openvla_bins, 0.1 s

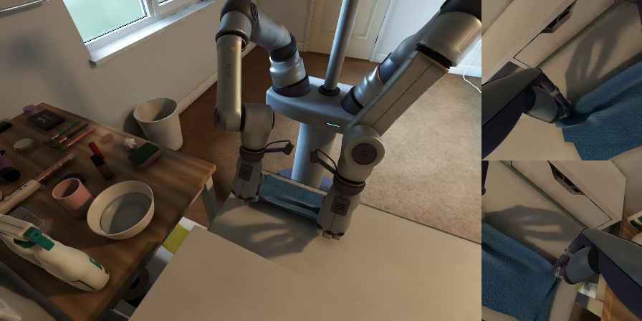R 43 105 707, 19 45 87, -43 84 -34, 0, tips 17 42 137, 23 56 138, 6 53 138, -12 53 134. L 226 167 637, 18 45 87, 39 -85 36, 0, tips 17 -41 138, 23 -55 138, 5 -54 139, -12 -53 133. Camera 1358, -5 -69 -73

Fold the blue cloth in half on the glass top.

125 133 125 128 128 128 0 128 128 128 128 128 128 128 128 128 128 128 128 125 133 126 128 128 128 0 128 128 128 128 128 128 128 128 128 128 128 128
